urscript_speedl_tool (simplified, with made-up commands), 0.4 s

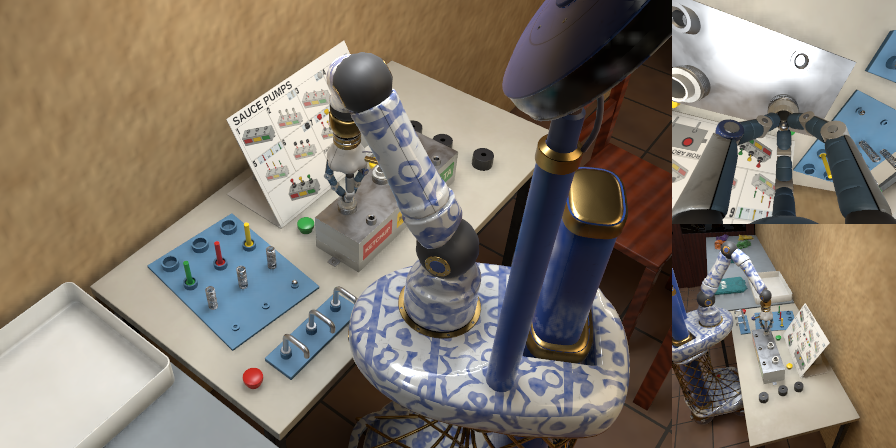R 11 1201 1257, 0 100 0, -79 0 -61, 10, tips 0 -14 146, 11 6 146, -11 6 146. Base. Camera 2153, -1 72 69, 100 1 0

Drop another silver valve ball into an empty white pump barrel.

speedl(in_tool([0.000, 0.000, 0.009, 0.00, 0.00, 0.00]), a=5)
rq_move(255)
set_thumb([0.000, 0.000, 0.000])
set_index([0.000, -0.003, 0.000])
set_middle([0.001, -0.003, 0.002])
set_base([0.000, 0.000, 0.000])
